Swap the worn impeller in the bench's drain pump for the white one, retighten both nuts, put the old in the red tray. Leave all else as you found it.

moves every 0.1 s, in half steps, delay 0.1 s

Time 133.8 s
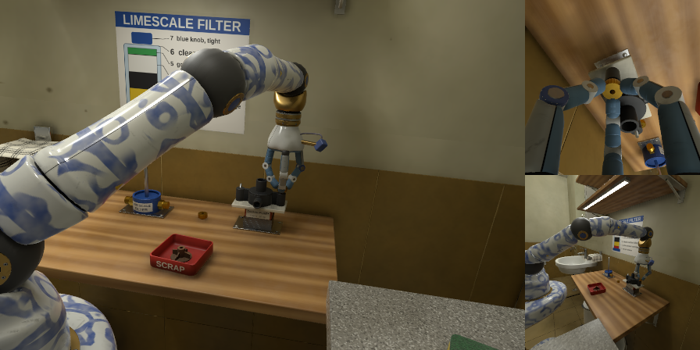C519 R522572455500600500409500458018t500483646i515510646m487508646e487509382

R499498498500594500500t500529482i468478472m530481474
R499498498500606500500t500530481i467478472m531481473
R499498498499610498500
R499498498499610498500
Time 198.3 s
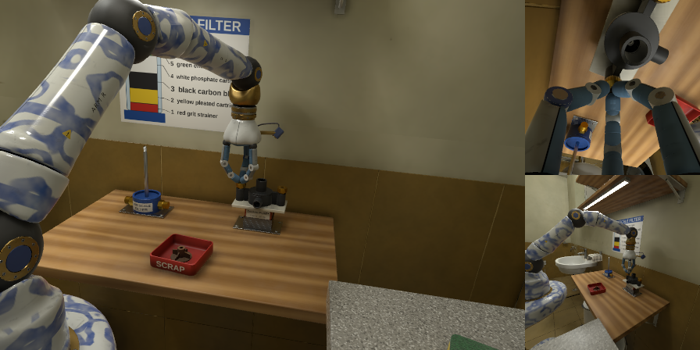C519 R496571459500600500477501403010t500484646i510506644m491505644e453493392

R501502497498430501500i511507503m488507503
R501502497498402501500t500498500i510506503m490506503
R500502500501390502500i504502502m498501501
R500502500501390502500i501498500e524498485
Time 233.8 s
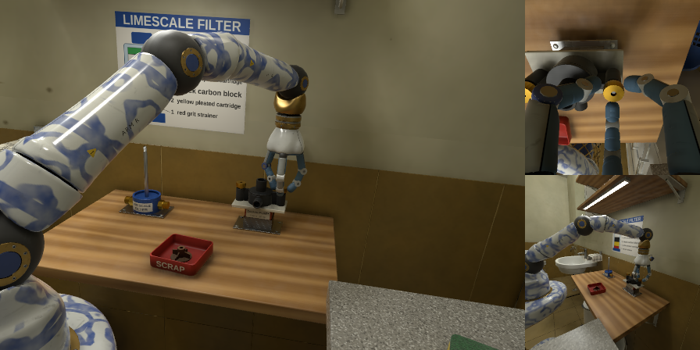C519 R522573454500600500576500435030t500477647i520512647m480511647e470504392

Rt500505500i495497500m504498500
R500498500500504500500t500505500i495497500m504497500
Rt500500499i499500500m504497500
R502500499500504500500t500502499i497498498m501499499
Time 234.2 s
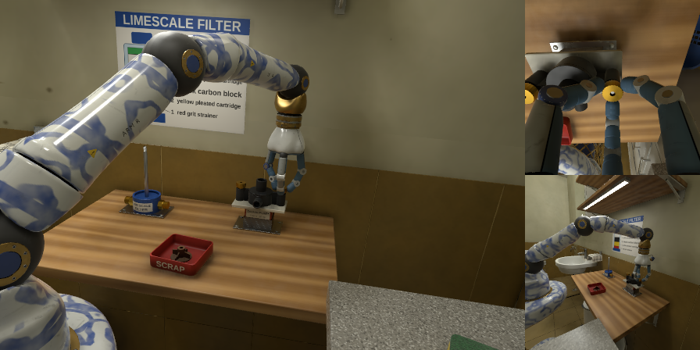C519 R522573454500600500575500434022t500481647i517510648m484509647e470504392

R500500500500510500500t500512495i485491492m513493493
R500500500500518500500t500520491i476486485m522488486
R500500500499528498500t500520490i476487485m522487486
R500498500499536498500m521487486
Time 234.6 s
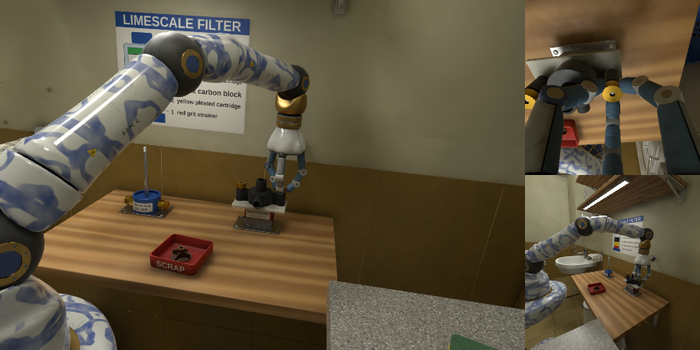C519 R522573454500600500565500424018t500483646i516508646m486509646e470504393

R500498500500540500500
R502498499502542499500t500521489i472488482m522483484
R502498499501544497500t500523487i468487479m523480481
R503498501499542498500t500526485i465488476m525478478
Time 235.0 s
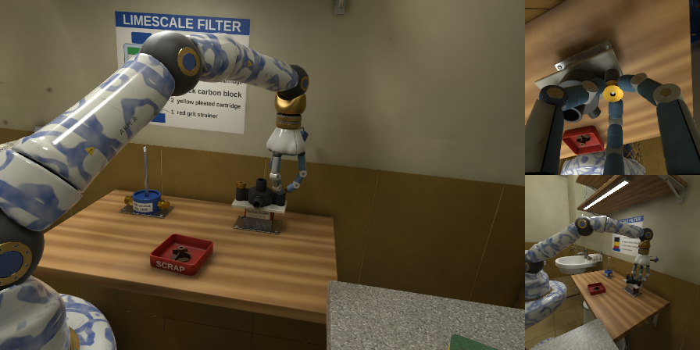C519 R522573454500600500543500410018t500483646i517505646m489512646e469504393

R502498499498532501500m524476478
R499498498500520500500i467492478m524474478
R499498498500514500500i466494478m523473478
R499498498500514500500m522472478
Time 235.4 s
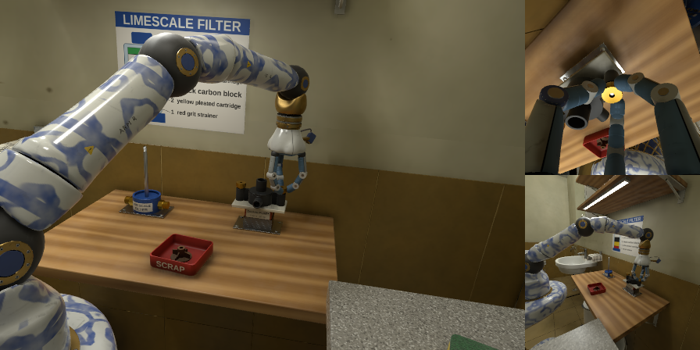C519 R523574454500600500522500403017t500483646i516502645m490514645e468505394

R499498498500516500500i465496478m521471478
R499498498499516498500m521469477
R500498500500498500500t501525484i464497478m520469477
hold
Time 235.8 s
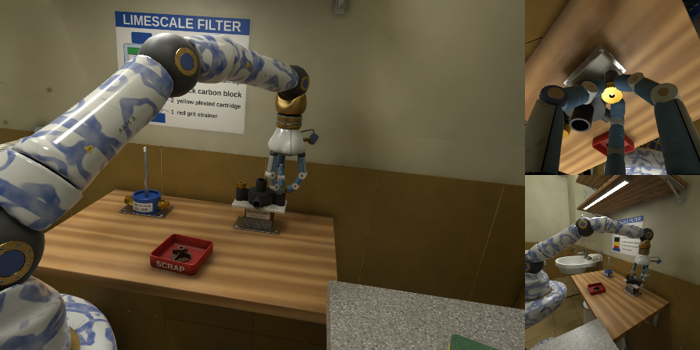C519 R523574455500600500514500401017t500483646i516502645m490514645e468505395

Rt501525484i464499478m520467476
R499498498
Rt501525485i464499478m520466476
Rt501519490i471497484m518473482
Rt500507497i491498496m507492496
Rt500499500i501500500m500501500
Ri501501500m499501500
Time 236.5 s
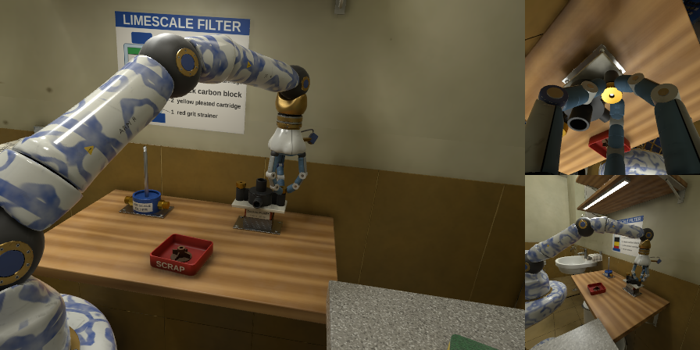C519 R523574454499600500518500402018t500483646i516502646m489514646e468505394

Rt500499500i500502500m498500500
Rt500499500i500502500m497500500
Rt500495500i504506500m493501500
Rt500487500i511511500m486502501
Rt500483500i515515500m483504501
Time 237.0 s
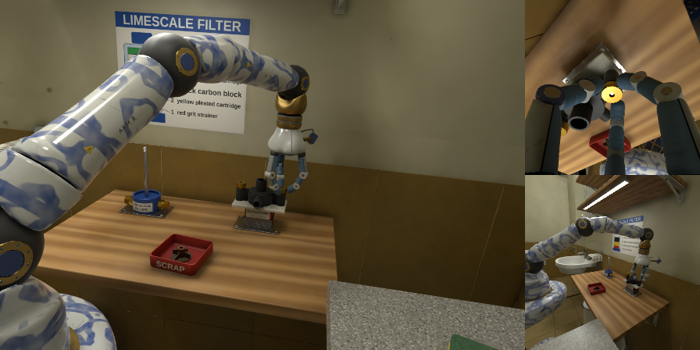C519 R523573454499600500518500402027t500478646i520506646m484516646e468505394

Rt500481500i515513500m482506500
Rt500485500i513510500m485506500
Rt500491500i508506500
hold
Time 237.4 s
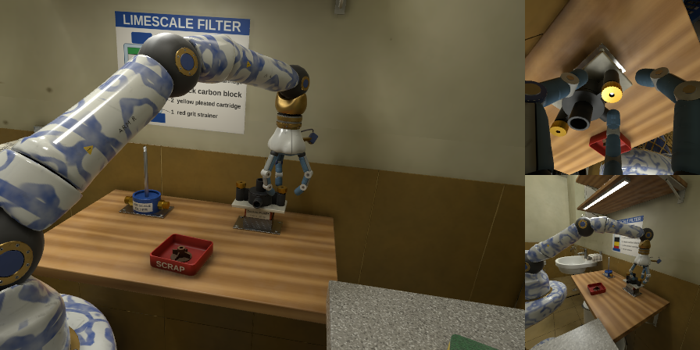C519 R523573454499600500518500402068t500457647i537520646m465521647e468505394

hold
hold
Rm499500500
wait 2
R500496500
R500482500
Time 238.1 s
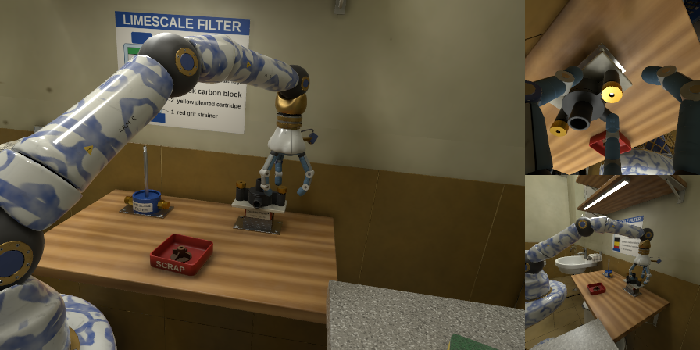C519 R523573454499600500518500402074t500455647i539522646m461523647e468505394

R499468498
R490462487503498498500
R480460475509496492500
R469458460518494484500
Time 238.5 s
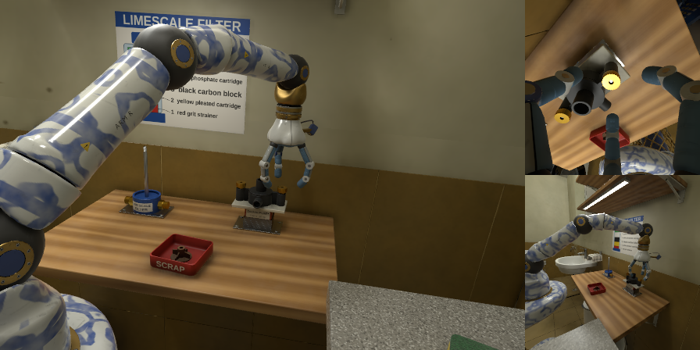C519 R521566452502600503519503402074t500455647i539522646m461523647e464498390

R462462453527494479500
R461464447533492473500
R459468443537492468500
R457470444534492468500
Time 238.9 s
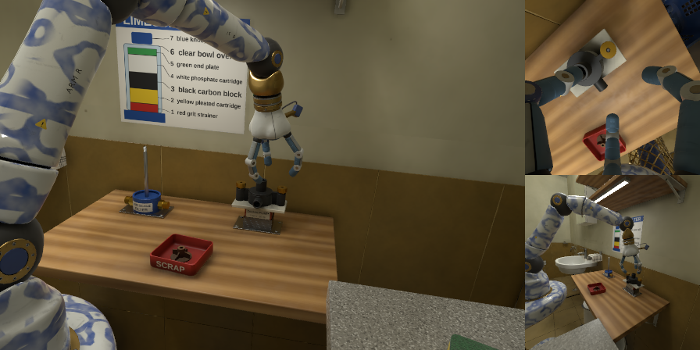C519 R513558442521594528527522406074t500455647i539522646m461523647e447477367

R459474448530492472500
R466480460521494480500
R478486471512496488500
R489494486
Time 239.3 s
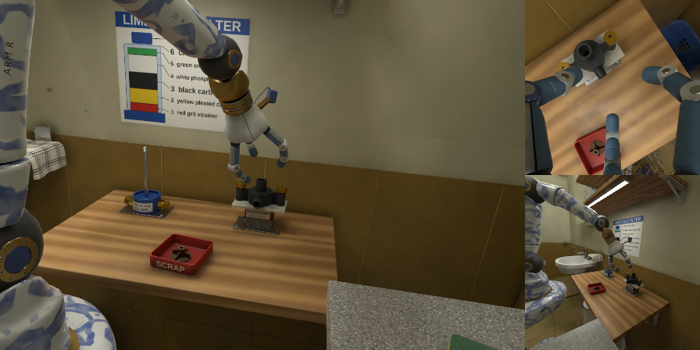C519 R506552433534583544536532412074t500455647i539522646m461523647e438470347

R497500495500500500500
R500500500
hold
hold
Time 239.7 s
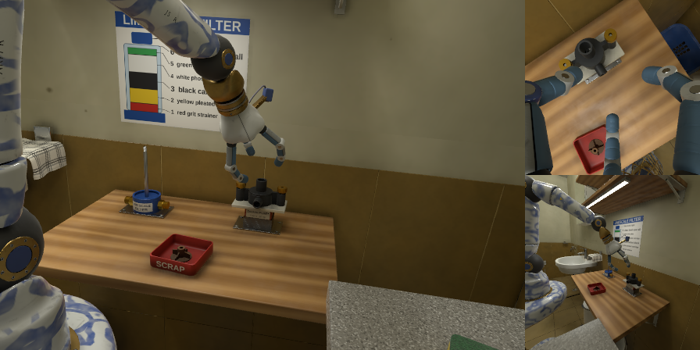C519 R505552433534583544536532412074t500455647i539522646m461523647e437470346

hold
hold
hold
hold
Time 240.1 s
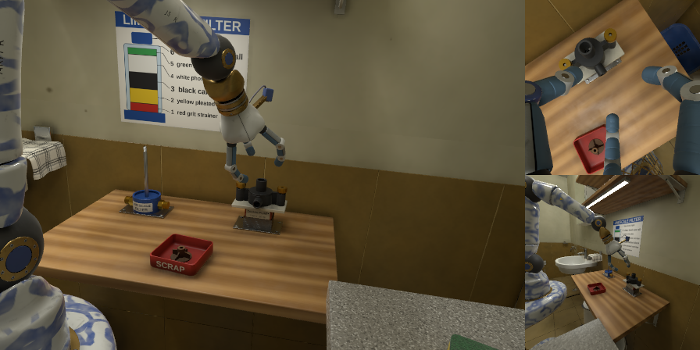C519 R505552433534583544536532412074t500455647i539522646m461523647e437470346

hold
hold
hold
hold
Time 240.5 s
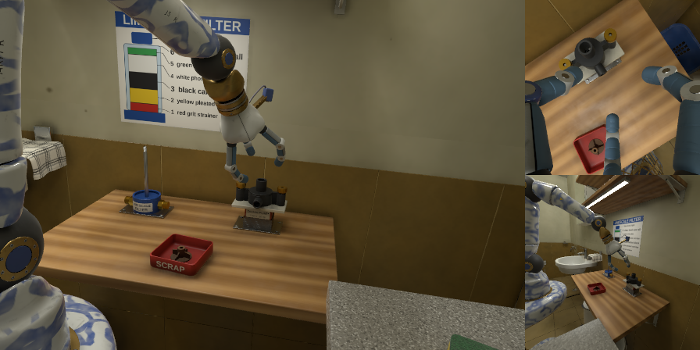C519 R505552433534583544536532412074t500455647i539522646m461523647e437470346

done
